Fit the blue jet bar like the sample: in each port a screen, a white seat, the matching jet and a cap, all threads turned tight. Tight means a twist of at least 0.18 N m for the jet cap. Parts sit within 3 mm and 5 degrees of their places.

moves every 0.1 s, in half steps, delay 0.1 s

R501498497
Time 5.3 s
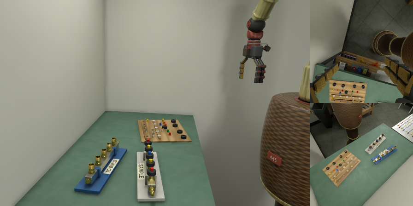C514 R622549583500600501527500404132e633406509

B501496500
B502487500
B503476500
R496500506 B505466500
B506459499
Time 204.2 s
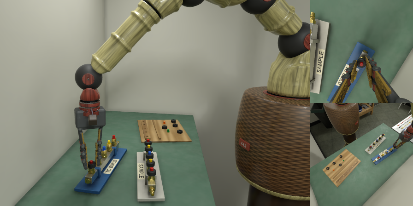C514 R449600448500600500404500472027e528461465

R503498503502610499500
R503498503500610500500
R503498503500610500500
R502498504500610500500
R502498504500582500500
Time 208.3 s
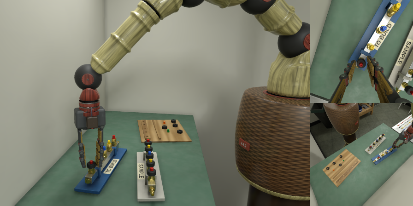C514 R449600448500600500587500549036e528462465

R503498501498390501500
R503496501500392500500
R503496501500420500500
R503496501500462500500
hold
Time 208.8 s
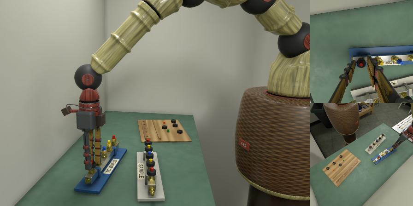C514 R449600448500600500511500599036e528462465

R503496501500500500487
hold
hold
hold
hold
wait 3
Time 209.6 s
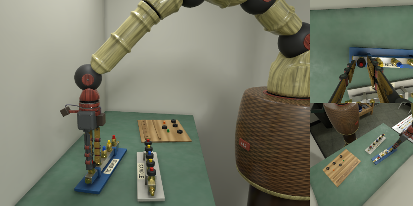C514 R449600448500600500507500600035e528462465

hold
R502496504
hold
R502496504498500501494
hold
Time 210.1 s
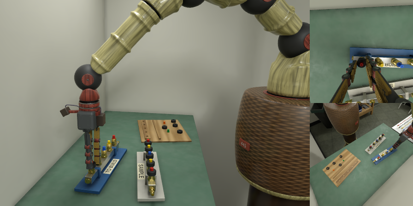C514 R449600448500600500507500600027e528462465

R502496504500528500500
R502496504500572500500
R502496504500602500500
R502496504500610500500
R502496504500610500500
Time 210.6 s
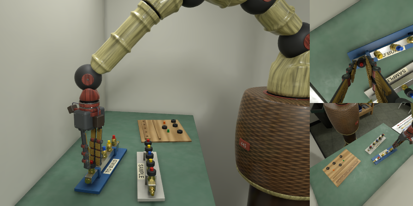C514 R449600448500600500566500575027e528462465

R502496506502610499500
R502496506502612499500
R502496506502612499500
R502496506502610499500
R502496506502610499500
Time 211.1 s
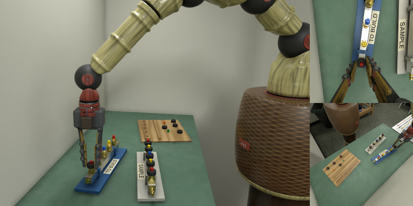C514 R449600448500600500600500491027e528462465

R504496505502610499500
R504496505502610499500
R504496505502610499500
R504496505500610500500
R504496505500610500500
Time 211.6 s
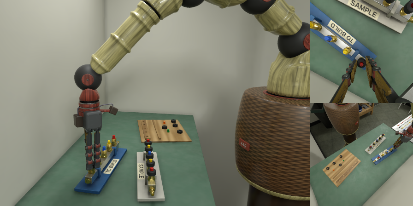C514 R449600448500600500545500410027e528462465

R504496505502612499500
R504496505502612499500
R503496503502610499500
R503496503502610499500
R503496503502610499500
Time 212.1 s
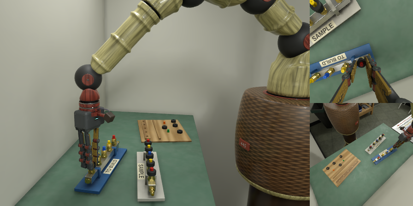C514 R449600448500600500446500416027e528462465

R503496503500610500500
R503496503502610499500
R503496503502610499500
R503496503500610500500
R503496503500610500500
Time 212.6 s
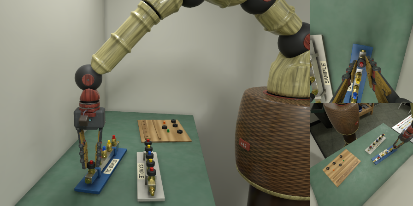C514 R449600448500600500401500514027e528462465

R503496503502608499500
R503496503502608499500
R502496504502610499500
R502496504500582500500
R502496504500538500500
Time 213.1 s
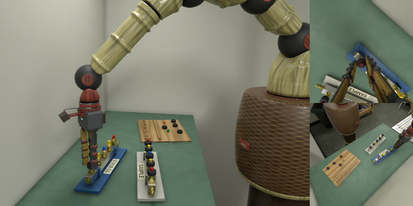C514 R449600448500600500449500586027e528462465

hold
hold
R503496503500500500500
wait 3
R502496504500498500510
R502496504500498500509
hold
hold
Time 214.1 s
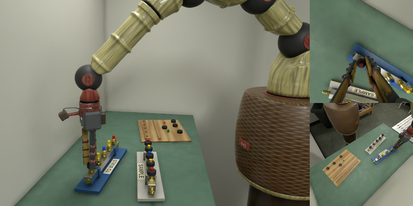C514 R449600448500600500457500590027e528462465

hold
hold
hold
hold
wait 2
R502498499500494500500
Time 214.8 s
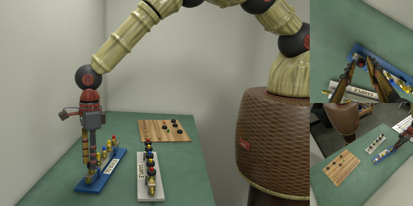C514 R449600449500600500457500590036e528462465

R503496501500458500500
R503496503500416500500
R503496503500396500500
R503496501500392500500
R503496501498390501500
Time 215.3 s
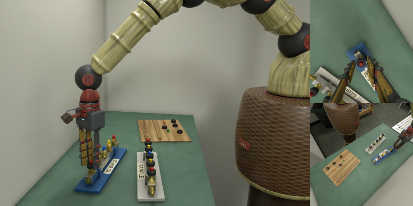C514 R450600449500600500418500557036e528462465

R503496501497390499500
R503498503499392498500
R502496504500392500500
R501496502500390500500
R503496501498390501500
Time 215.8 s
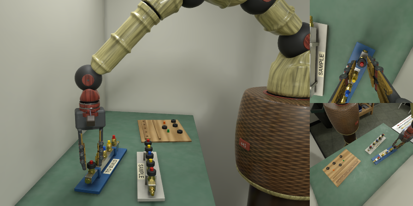C514 R450600449500600500409500460036e528462465

R503498501498392501500
R502496504500392500500
R501496502500392500500
R503496501500396500500
R503496501500432500500
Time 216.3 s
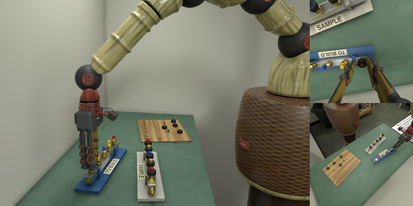C514 R449600449500600500487500401036e528462465

R503496501500474500500
hold
R501496502500500500484
hold
hold
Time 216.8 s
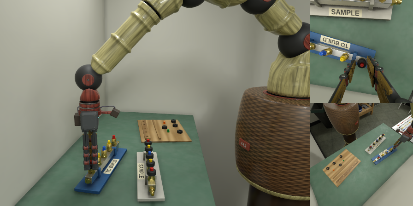C514 R449600449500600500518500402036e528462465

hold
hold
hold
hold
hold
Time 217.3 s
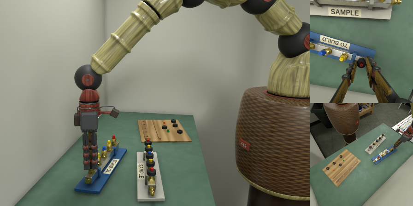C514 R449600448500600500518500402028e528462465

R502496506500504500500
R502496506500534500490
R502496506500570500500
R502496506500588500500
R504496505500592500500
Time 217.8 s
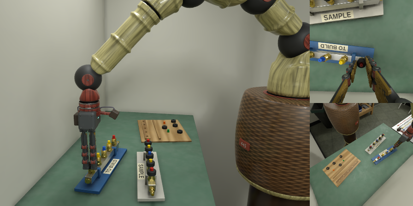C514 R449600448500600500492500400027e528462465

R504496505500592500500
R504496505502592499500
R504496505502592499500
R504496505502590499500
R504496505502590499500
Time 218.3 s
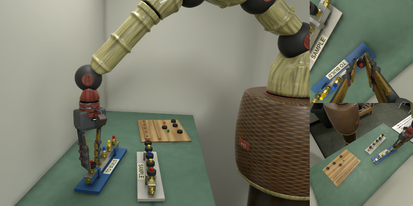C514 R449600448500600499420500440027e528462465

R504496505502592499500
R504496505502586499500
R504496505502578499500
R504496505502572499500
R504496505502568499500
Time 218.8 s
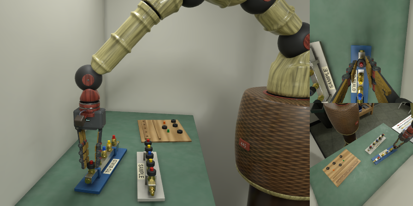C514 R449600448500600500401500514027e528462465

R504496505500564500500
R504496505500560500500
R504496505500560500500
R505496507502556499500
R503496503502536499500
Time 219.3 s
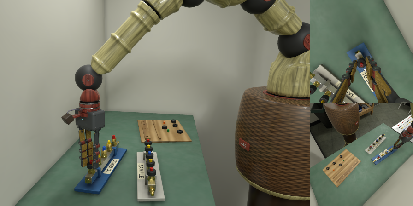C514 R449600448499600500423500564027e528462465

hold
hold
R504496505500504500510
hold
hold
hold
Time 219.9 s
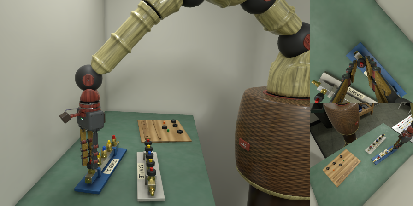C514 R449600448500600500434500575027e528462465

hold
hold
R500498500
hold
hold
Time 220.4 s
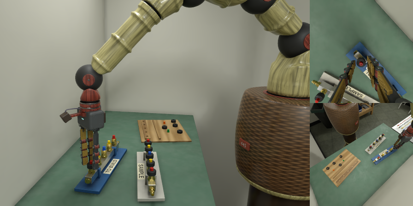C514 R450600448500600500435500576037e528462465

hold
hold
hold
R503472503
R506450509500496500500
R522442534498478501500
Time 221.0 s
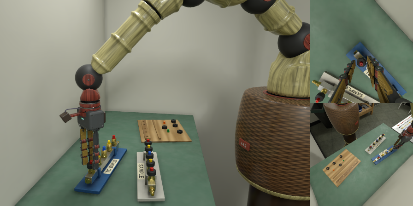C514 R450599448500600500435500576037e529461465

R545456564499460498500
R558474584499452498500
R561488592500452500500
R562498596500452500500
R562498594499450498500
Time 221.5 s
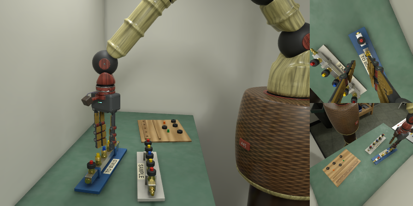C514 R463590468499600500411499546037e537444477

R564498593501450497500
R564496593502452499500
R565496592502452499500
R564496593502452499500
R564496593502450499500
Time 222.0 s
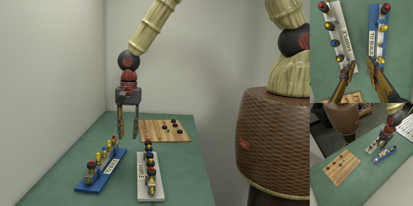C514 R477590491499600500400499506037e543438489

R563496591501450497500
R563498591501452497500
R563498591500452500500
R565496590500450500500
R567496590502450499500
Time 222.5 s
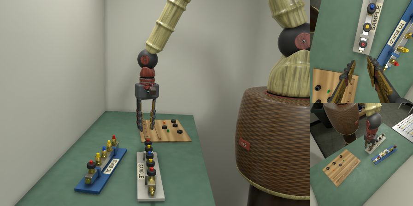C514 R494590516499600499408499461037e550433504

R562496589502452499500
R562496589502452499500
R563496591502450499500
R563498591502450499500
R563498591502452499500
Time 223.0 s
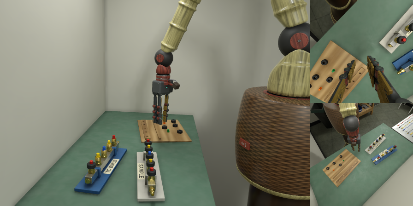C514 R511590541500600499435499424037e559430519

R563500591502452499500
R562508589502450499500
R559516588502450499500
R555532583503452501500
R549546573503452501500
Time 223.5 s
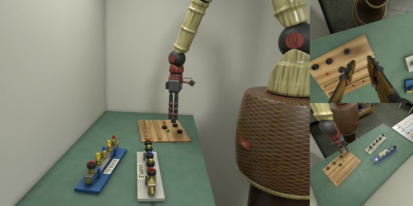C514 R527592566500600499476499403037e567432534

R537556550502450499500
R521556530504452498500
R511546511504462500500
R504530500503472501500
R502514499502484499500
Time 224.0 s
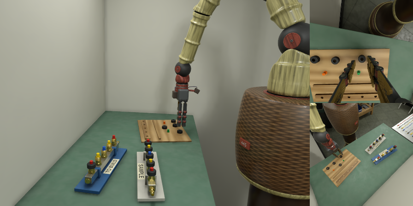C514 R536607579500600499518499402037e568443546

hold
hold
hold
hold
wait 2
R502496495
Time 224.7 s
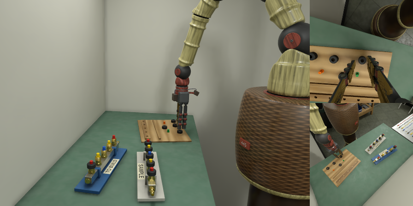C514 R536609579501600500525500403037e567445547

hold
hold
hold
R502508499
R503520497
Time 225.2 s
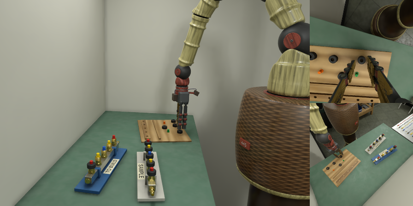C514 R535609578500600500525500403037e567445546

R503524497
R502520499501500502500
R502514499
R504510498
R504504498
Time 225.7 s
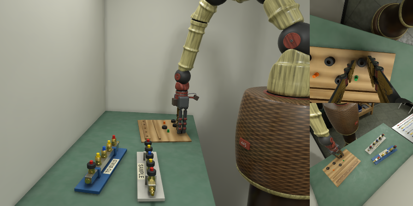C514 R535615578500600500525500403037e565450548

hold
hold
R501496497500500500486
hold
hold
hold
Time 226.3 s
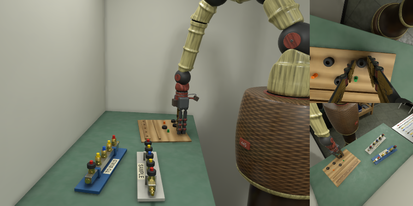C514 R535616578500600500525500403037e565451548

hold
hold
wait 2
R502496499500500500494
hold
hold
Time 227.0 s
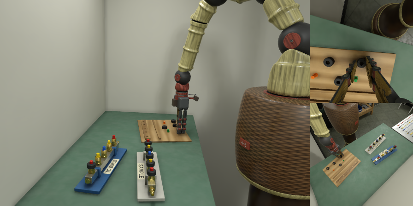C514 R535616578500600500525500403027e565451548

hold
hold
hold
R502472495
R499446492500496500500
R487424479500478500500
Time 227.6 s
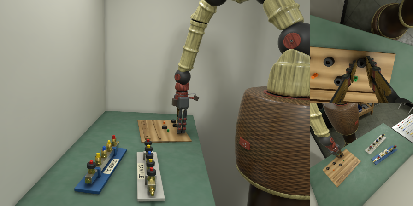C514 R535614578500600500525500403027e565449548

R475416460498458501500
R460420445500448500500
R450434430500446500500
R444452419497444499500
R440466416497444499500
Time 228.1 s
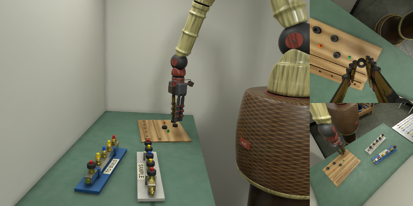C514 R527594566500600501558501418027e566433534

R438476415498446501500
R439482413498446501500
R438488411498446501500
R437494409498446501500
R437496409498446501500
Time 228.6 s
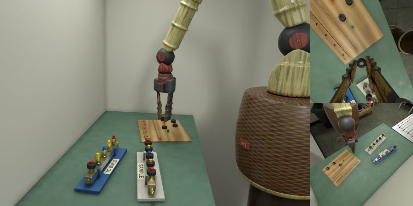C514 R510589543501600501590500457027e559430519

R437498409496446502500
R436498412497446503500
R436498412499444503500
R437498409498444501500
R437498409498446501500
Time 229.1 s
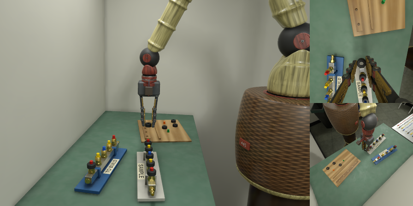C514 R493588519500600501600500506027e550433504

R437498409498446501500
R435496410499446503500
R438498411499446503500
R438498411498446501500
R436496412498446501500
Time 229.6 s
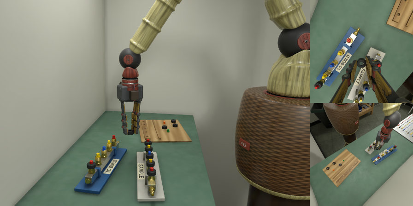C514 R475589495500600501584499554027e542438490

R436496412498446501500
R439498413498446501500
R443500417499446503500
R453504431497448503500
R463510446496450502500
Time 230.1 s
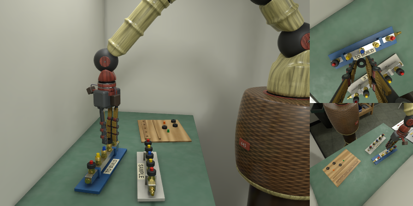C514 R458589471501600501547499588027e534448477

R478518468498458501500
R490518487499470503500
R499512498499484503500
hold
hold
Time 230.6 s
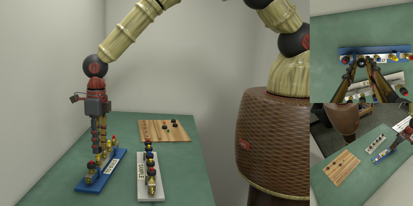C514 R452593463500600500515500599027e531454473

hold
hold
hold
R503496501
R503496503
hold
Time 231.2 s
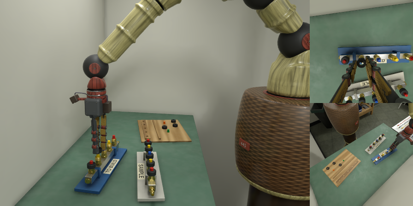C514 R452593463500600500515500599027e531454473

hold
hold
R501498502
R500502500
R502512499
R504520500
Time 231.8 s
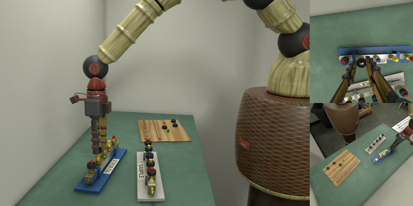C514 R452594463500600500515500599027e531455473

R503520501
R503514501
R503508501
R503506501
hold
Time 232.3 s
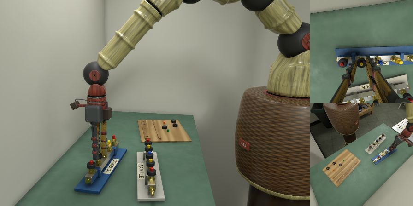C514 R452599463500600500515500599027e529458473

hold
R503498501500544500500
R501498502500590500500
R501498502500608500500
R501498502500610500500
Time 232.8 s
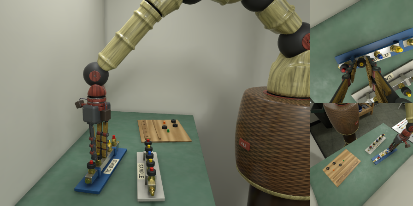C514 R452599463500600500555500584027e529459473

R501498502500610500500
R501498502500610500500
R501498502500610500500
R502498504502610499500
R502498504502610499500
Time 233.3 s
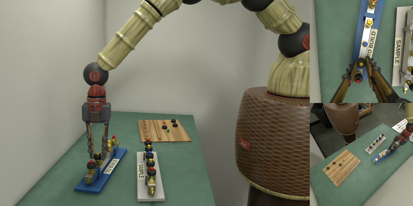C514 R452600463500600500599500486027e529459473

R502498504500610500500
R503498503500610500500
R503498503500610500500
R503498503500610500500
R503498503500610500500
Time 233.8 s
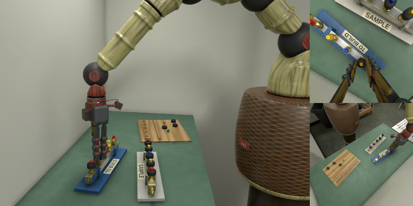C514 R451600463500600500548500412027e529459473

R503498503500608500500
R503498503500608500500
R503498503500610500500
R505498502500610500500
R505498502502610499500
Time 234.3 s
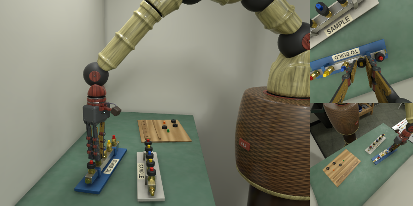C514 R452600463500600500450499413027e529459473

R504498500502610499500
R504498500500610500500
R504498500500610500500
R504498500500610500500
R503498501500610500500
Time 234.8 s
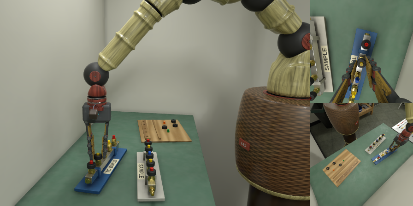C514 R452600463499600500400499499027e529458473

R503498501500610500500
R503498501502608499500
R503498501502608499500
R503498501500602500500
R503498501500566500500
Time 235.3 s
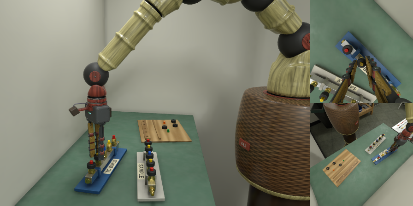C514 R452600463500600500446500584027e529459473

hold
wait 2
R503498501500500500510
R503498501500500500509
hold
hold
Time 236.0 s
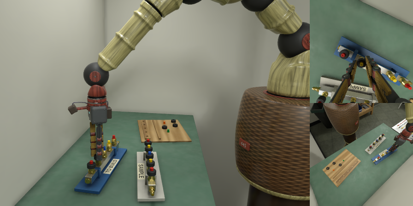C514 R452600463500600500464500593027e529459473

hold
hold
R500494500500474500500
R502494499500432500500
R503496501500402500500
